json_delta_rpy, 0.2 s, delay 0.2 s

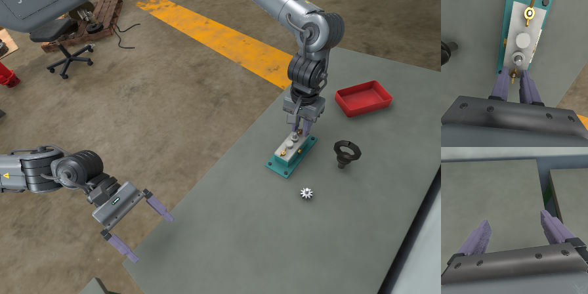R 524 -244 954, 79 0 -62, 10 -99 12, 94. L 601 239 877, 0 0 -100, -100 -3 0, 24. Base. Camera 818 -193 1456, -51 34 -79, 73 65 -20

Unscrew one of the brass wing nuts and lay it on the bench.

{"left": {"position": {"x": 1.0, "y": -0.2, "z": -2.0}, "grip": 0.00}}
